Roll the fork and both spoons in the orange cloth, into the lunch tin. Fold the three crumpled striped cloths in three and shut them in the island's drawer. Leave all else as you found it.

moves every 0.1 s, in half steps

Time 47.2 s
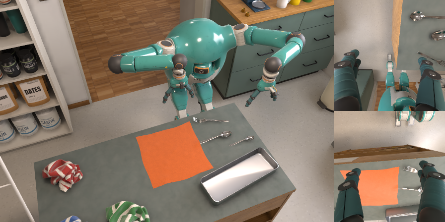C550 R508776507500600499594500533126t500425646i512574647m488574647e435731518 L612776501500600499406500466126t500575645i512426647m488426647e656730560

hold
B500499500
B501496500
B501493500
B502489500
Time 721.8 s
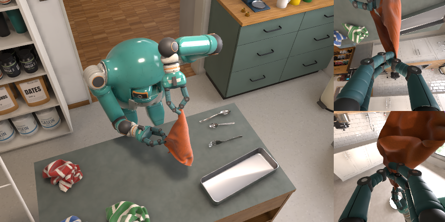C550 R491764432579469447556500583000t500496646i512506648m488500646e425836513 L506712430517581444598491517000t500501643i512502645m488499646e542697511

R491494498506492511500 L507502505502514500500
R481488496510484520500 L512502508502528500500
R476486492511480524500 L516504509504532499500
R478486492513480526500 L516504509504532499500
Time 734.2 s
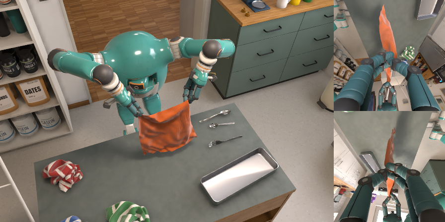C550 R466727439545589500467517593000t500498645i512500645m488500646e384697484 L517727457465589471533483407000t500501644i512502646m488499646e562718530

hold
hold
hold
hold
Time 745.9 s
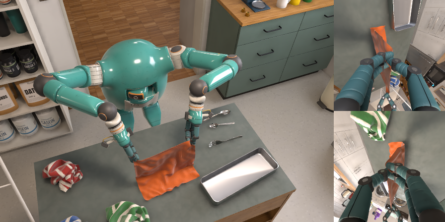C550 R461761407537587468470543585000t500499644i512501646m488500646e373709459 L520761429491587452531457415000t500501643i512501646m488498647e569728513

R487542537504500501500 L487542537504500501500
R487538537504500501500 L487538539504502501500
R487538539504500501500 L487540539506500501500
R487538539504500501500 L485538540504500501500
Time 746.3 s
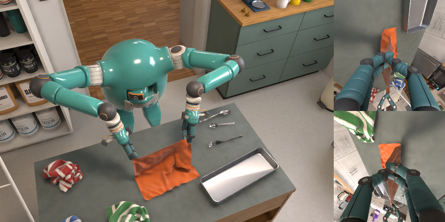C550 R458770416536588470470541586000t500499644i512501646m488500646e368711460 L517770437490589455531460414000t500501643i512501646m488498647e573731516

R485540540504500501500 L485538540504500501500
R485540540504500501500 L487540539504500501500
R487540539505500503500 L487538539504500501500
R487538537507500503500 L487538539507500503500
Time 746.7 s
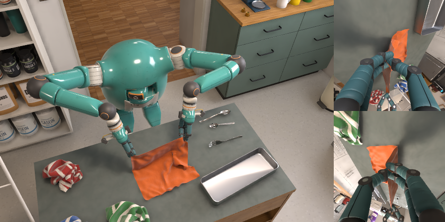C550 R455780425534590474469537588000t500500644i512501646m488500646e364714461 L514779447489590458532463413000t500501643i512501646m488498647e576734520

R487536537508500500500 L487538537507502503500
R487540539506500501500e491504504 L487540537507502503500
R485542540507500503500 L487542539507500503500e508506511
R487540539507500503500 L488542541507500503500
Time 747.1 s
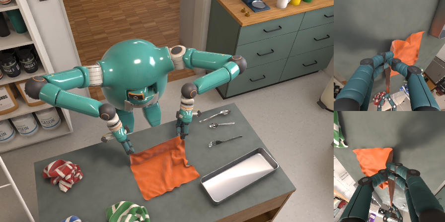C550 R452789434533592478469533589000t500500644i512501646m488500646e362715461 L511788455487592462532468411000t500501643i512501646m488498646e578736522

R487540539507500503500 L486540541509500502500
R485540540507500503500 L485540540509500502500
R485538540506500501500 L485538540506500501500
R487534537506500501500 L487534539506500501500
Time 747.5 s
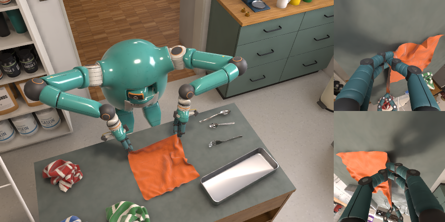C550 R449796442532593482469529591000t500500644i512501646m488500646e360717461 L508796463486593467532472409000t500501643i512501646m488498646e579739523

R487532537507500503500 L489530537507500503500
R488528535507500503500 L488526533507500503500
R490522532507500503500 L488524533507500503500
R490518531507498503500 L490520531507500503500
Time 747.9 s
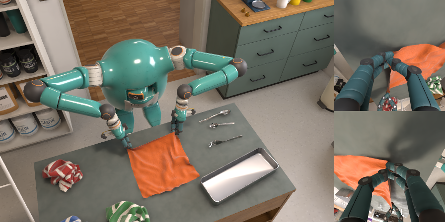C550 R446802449530594486468524592000t500500644i512501646m488500646e359718460 L505802471484594471533477408000t500501643i512501646m488498646e580741523

R490518531507500503500e498500500 L490516531506500501500
R489516529506500501500e498500502 L490514531506500501500e500498502
R491514528504500501500 L491512528504500501500
R491510526505500503500 L491510526505500503500
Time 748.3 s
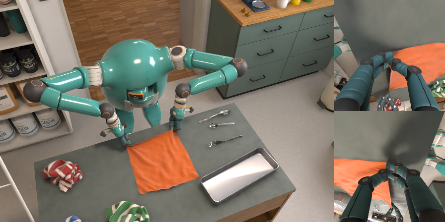C550 R444805456529595490468520593000t500500644i512501646m488500646e359719460 L503805477483595474533481408000t500501643i512501646m488499646e580741523

R490508524507500503500 L492510524507500503500
R495504515 L495504515
hold
hold
hold
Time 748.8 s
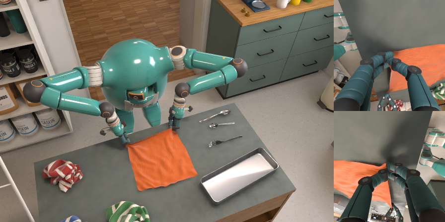C550 R443806458529596492468517593000t500500644i512501646m488500646e358719460 L502805480483596477533483407000t500501643i512501646m488499646e580742524

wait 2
Rm500483490 Lt500479487i500518490m500519489
Rt500512491i500491494m500492494 Lt500488492i500509494m500510493
Rt500492499i500509499m500509499 Lt500506499i500491499m500494498
Rt500478501i500519501m500518500 Lt500519502i500483500m500482500
Rt500475503i500522502m500521502 Lt500523503i500479501m500480501
Rt500473504i500524503m500526503 Lt500525504i500478502m500480501
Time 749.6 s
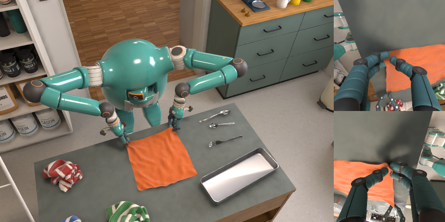C550 R443806458529596492468517593012t500484644i512514646m488513645e358719460 L502805480483596477533483407010t500514644i512489645m488486646e580742524

Rt500489501i500511501m500513501 Lt500510501i500489501m500492500
Rt500498500i500503500m500504500 Lt500501500i500497500m500498500
Rt500503500i500498500
Rm500498500 Li500501500
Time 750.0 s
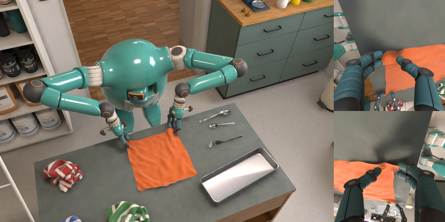C550 R443806458529596492468517593033t500474646i512524647m488524647e358719460 L502805480483596477533483407028t500523645i512478646m488478646e580742524

Lm500501500
hold
hold
R500482498500500502500 L500482500502500498500
R500462498501500506500 L502464500504500497500
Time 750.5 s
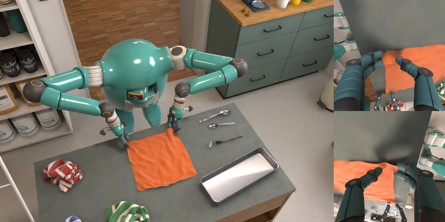C550 R443805458528596492468517593030t500476646i512523647m488523646e358719461 L502804480483596477533484407027t500523645i512479646m488479646e580741523

R500454498503500506500 L502458498506500497500
R499456494505500505500 L506460497506500497500
R497458484505500505500 L521458494507500495500
R497456472505500503500e493502505 L539454490509500492500
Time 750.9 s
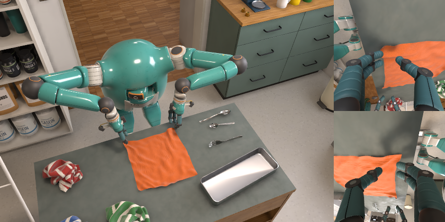C550 R442793456524597495467513594030t500476646i512523647m488523646e357716463 L505793479487597482533487406027t500523645i512479646m488479646e579735525

R496456458505500503500 L562452486509498492500
R496458446507500503500 L584456482509498492500e515480546
R499464441506500501500 L592464482509500492500e512484542
R501472443506500501500 L592474482509500492500
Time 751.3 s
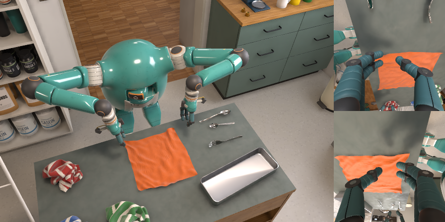C550 R442786446523597499467508594030t500476646i512523647m488523646e357717463 L521785476491599488533491406027t500523645i512479646m488479646e582732533

R504482446504500501500 L586488481507498493500
R507488450504500501500 L578500481507498495500
R509488453504500499500 L574502482505500495500
R510490455504500497500 L574504482505500495500
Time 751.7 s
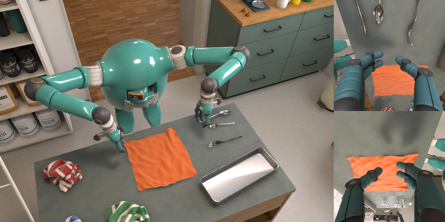C550 R443782435522597503467504594030t500476646i512523647m488523646e361717460 L539784472495600493533495406027t500523645i512479646m488479646e584734538

R510492455504500497500 L574508482
R510494455 L572512482504500497500
R512494455504500499500 L572516482505500495500
R512496455 L572522482505500495500
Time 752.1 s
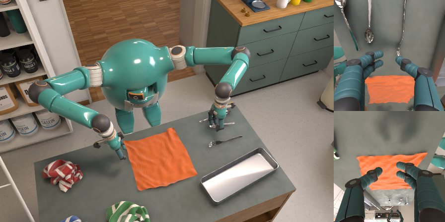C550 R446780425523597506467502594030t500476646i512523647m488523646e366718457 L555786469497600497533498406027t500523645i512479646m488479646e585736539

R512498455504500499500e532500486 L572530480505500495500e501506496
R512500459504500497500 L566534481
R509500474 L540522488502500498500
R502500491
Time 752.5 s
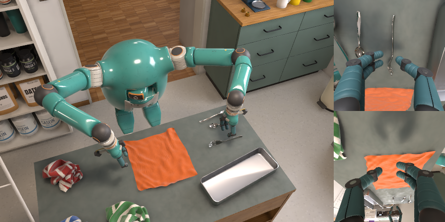C550 R448780417524597509467500594030t500476646i512523647m488523646e372718454 L568793465499600500533500406027t500523645i512479646m488479646e585738538

hold
hold
hold
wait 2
L500500498
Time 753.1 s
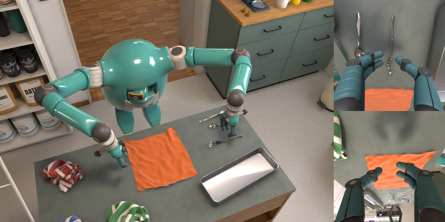C550 R448780417524597508467500594030t500476646i512523647m488523646e372718454 L568793465500600500533500406027t500523645i512479646m488479646e585738538

hold
hold
hold
L506518499500498500500t500498500i500501500m500501500
L514536497500494500500t500490497i500507498m500507498
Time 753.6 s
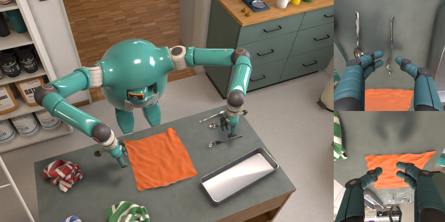C550 R448780417525597508467500594030t500476646i512523647m488523646e372718454 L569794465500600500534500406026t500522645i512479646m488479646e585738538

L516542499500492500500t500497499i500502500m500502500
L514538499500494500500t500488496i500509498m500509498
L508530500500496500500t500500501i500500501m500500501
L504526501t500504502i500498501m500498501
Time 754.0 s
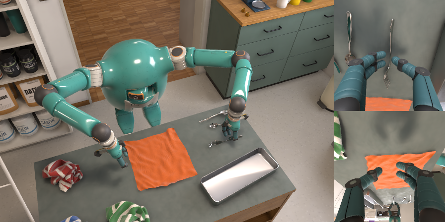C550 R448780417524597508467500594030t500476646i512523647m488523646e372718454 L572802465500600500538500407010t500513643i512485645m488485645e586741538

L502524502
L502520500
L502512500
hold
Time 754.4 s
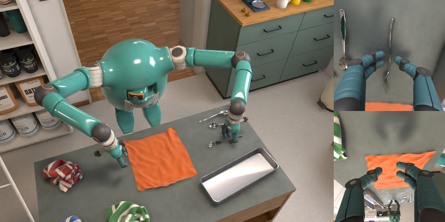C550 R448780417524597508467500594030t500476646i512523647m488523646e372718454 L572806465500600500538500408021t500519645i512482646m488481646e586742538

hold
hold
L500500500
L500504500
L500506500
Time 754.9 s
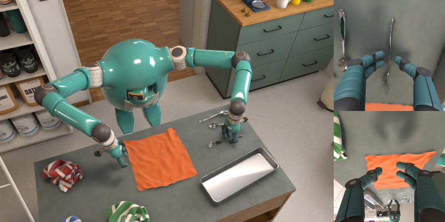C550 R448780417524597508467500594030t500476646i512523647m488523646e372718454 L572807465500600500538500408021t500520645i512481646m488481646e586743538

L500508500
hold
hold
hold
Lt500495500i500504500m500504500
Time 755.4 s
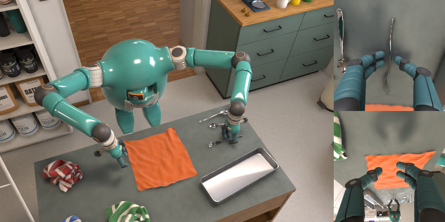C550 R448780417524597508467500594030t500476646i512523647m488523646e372718454 L572808465500600500538500408021t500520645i512481646m488481646e586743538

hold
Li500504500m500504500
Lt500495500i500504500m500504500
Lt500495500i500504500m500504500
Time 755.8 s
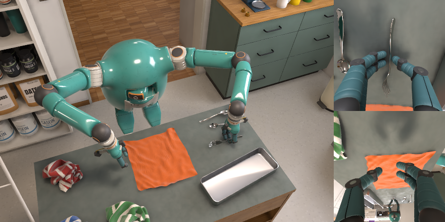C550 R448780417524597508467500594030t500476646i512523647m488523646e372718454 L572808465500600500538500408010t500513645i512486646m488486646e586743538

Li500504500m500504500
Lt500495500i500504500m500504500
Lt500495500i500504500m500500501
Lt500501500i500505500m500499500
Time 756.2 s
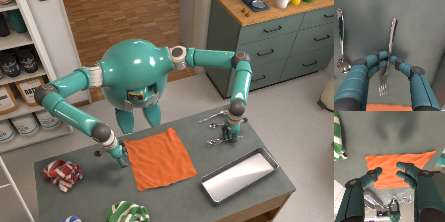C550 R448780417524597508467500594030t500476646i512523647m488523646e372718454 L572808465500600500538500408004t500510646i512489647m488487647e586743538

Lt500495497i500504498m500505498
Lt500490495i500508496m500510496
Lt500484492i500510495m500512495
Lm500510496
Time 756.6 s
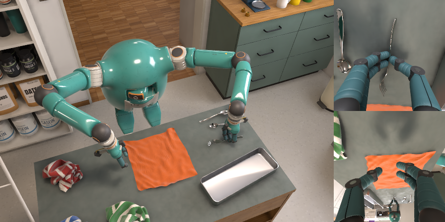C550 R448780417524597508467500594030t500476646i512523647m488523646e372718454 L572808465500600500538500408000t500507644i512492645m488491646e586743538

hold
Lt500488494
Lm500509496
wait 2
L500492500
L498484498
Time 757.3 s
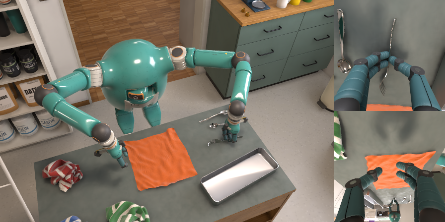C550 R448780417524597508467500594030t500476646i512523647m488523646e372718454 L572807465500600500538500408000t500507644i512492645m488491646e586743538

L498480498
L498480500
L500480498
L500480498
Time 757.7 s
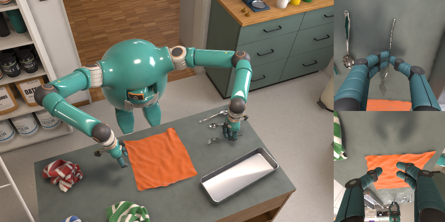C550 R448780417524597508467500594030t500476646i512523647m488523646e372718454 L572803464500600500538500408000t500507644i512492645m488491646e586741538

L498488500
hold
hold
hold
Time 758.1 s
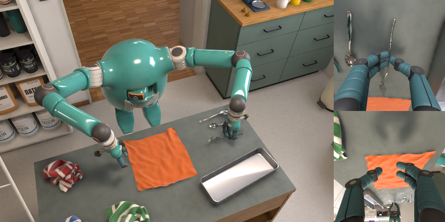C550 R448780417524597508467500594030t500476646i512523647m488523646e372718454 L571801465500600500538500408000t500507644i512492645m488491646e586741538

L469492490
L441484477
L427480471e481488457
L425484472
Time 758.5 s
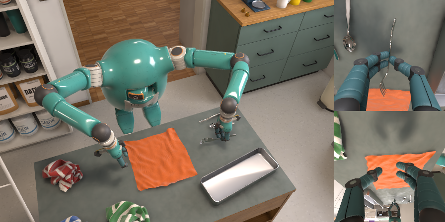C550 R448780417524597508467500594030t500476646i512523647m488523646e372718454 L559798460500600500538500408000t500507644i512492645m488491646e584740532

L424490474
L421496472
L416498467500498500500
L410500465
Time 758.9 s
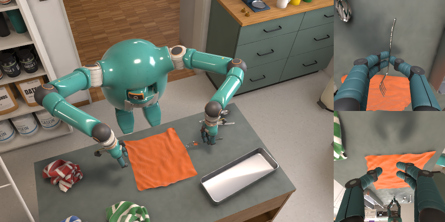C550 R448780417524597508467500594030t500476646i512523647m488523646e372718454 L541797453500600500539500408000t500507644i512492645m488491646e578740520

L405502463
L405502461
L405502461e442496434
L405502463
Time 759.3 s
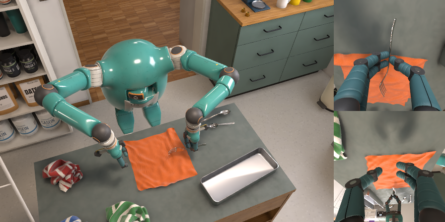C550 R448780417524597508467500594030t500476646i512523647m488523646e372718454 L520798444500600500539500408000t500507644i512492645m488491646e567740506

L412504466
L419504469
L432504473
L442506477
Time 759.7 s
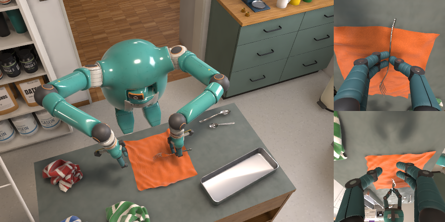C550 R448780417524597508467500594030t500476646i512523647m488523646e372718454 L503799438500600501539501408000t500507644i512492645m488491646e554741495

L454508482
L460510485
L467514488
L469516490498500498500
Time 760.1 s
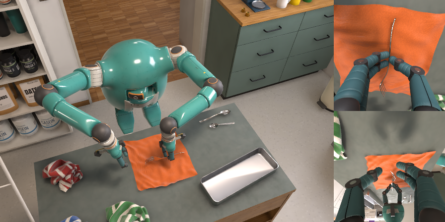C550 R448780417524597508467500594030t500476646i512523647m488523646e372718454 L495801435500600500539500408000t500507644i512492645m488491646e547743490

L476518492
L483518495
L491514498
hold
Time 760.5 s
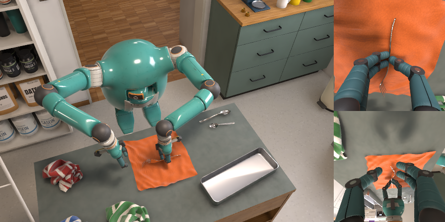C550 R448780417524597508467500594030t500476646i512523647m488523646e372718454 L492805434501600500539499408000t500507644i512492645m488491646e543744488

hold
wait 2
L500502500
L500506500
L500506500
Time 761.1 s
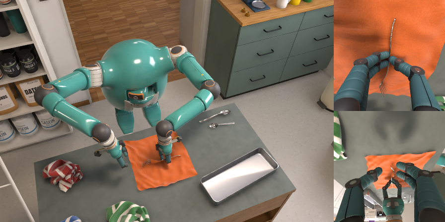C550 R448780417524597508467500594030t500476646i512523647m488523646e372718454 L492806434501600500539499408000t500507644i512492645m488491646e544745488

L500506500
L500506500
hold
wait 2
Lt500494497i500504498m500505498
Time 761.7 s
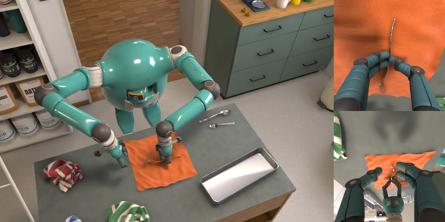C550 R448780417524597508467500594030t500476646i512523647m488523646e372718454 L492806434501600500539499408000t500507644i512492645m488491646e544745488

L500502500t500501500i500501500m500501500
Lt500502500i500498500m500498500
Lt500502500i500497500m500497500
Lt500503500i500496500m500496500
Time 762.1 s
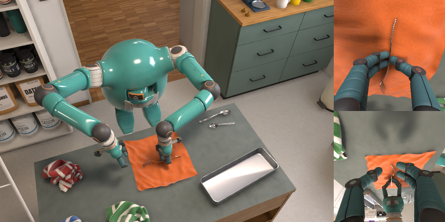C550 R448780417524597508467500594030t500476646i512523647m488523646e372718454 L492807434501600500539499408002t500510645i512491645m488489646e544745488

Lt500506500i500494500m500495500
Lt500507501i500495501
Li500496501m500496501
Li500497501
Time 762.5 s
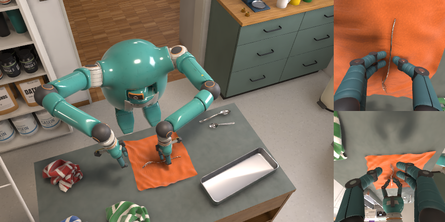C550 R448780417524597508467500594030t500476646i512523647m488523646e372718454 L492807434501600500539499408014t500516645i512485646m488485646e544745488

Lt500502500
hold
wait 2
L500484502
L500472502502498502500
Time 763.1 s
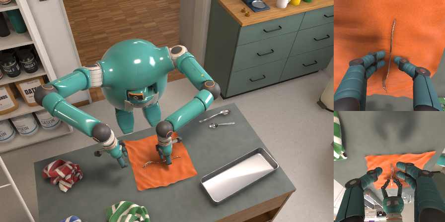C550 R448780417524597508467500594030t500476646i512523647m488523646e372718454 L492805434501600500539499408017t500518645i512484646m488483647e544745488

L502468502
L504470501
L507472505500502500500
L514474509
